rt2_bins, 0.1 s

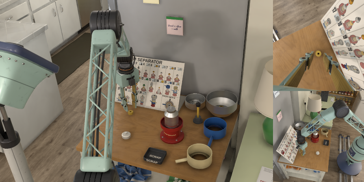R 882 -131 801, 0 0 -100, 49 -87 0, 45. Base. Camera -825 -172 1992, 84 0 -54, -6 -100 -8

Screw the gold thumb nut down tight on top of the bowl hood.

0 128 128 124 128 128 128 189 128 128 128
